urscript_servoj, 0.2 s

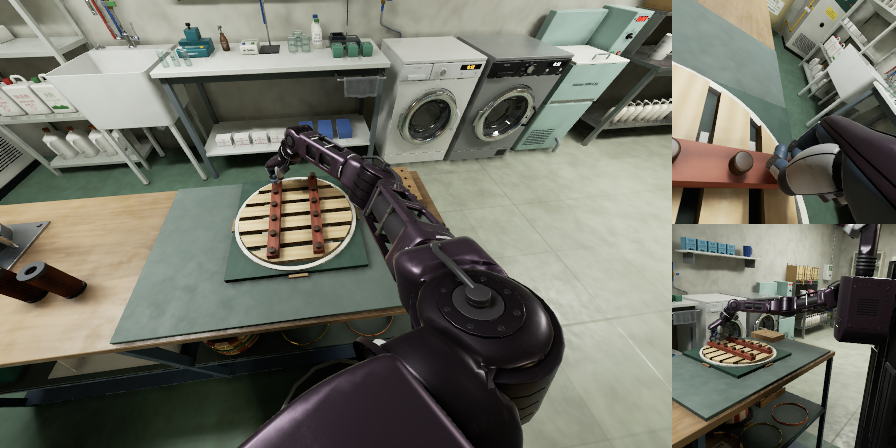R joints 65 34 -55 47 74 -56 -23, 667 -253 71, 0 0 -100, 90 44 0, 0, tips 29 54 85, 17 35 53, 4 34 53, -8 32 50, -19 32 46. Torso joints 630. Base. Head -38 52. Camera 111 -49 564, 49 -38 -78, -62 -78 0
servoj([1.1363, 0.5854, -0.9566, 0.8275, 1.2998, -0.9691, -0.3992])
rq_move(255)
set_thumb([0.029, 0.054, 0.085])
set_index([0.017, 0.035, 0.053])
set_middle([0.004, 0.034, 0.053])
set_ring([-0.008, 0.032, 0.050])
set_little([-0.019, 0.032, 0.046])
set_torso([0.630])
set_base([0.000, 0.000, 0.0000])
set_head([-0.6682, 0.8996])

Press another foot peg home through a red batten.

servoj([1.1223, 0.5708, -0.9531, 0.7973, 1.3019, -0.9493, -0.4228])
set_thumb([0.029, 0.055, 0.085])
set_middle([0.005, 0.034, 0.054])
set_little([-0.018, 0.032, 0.046])
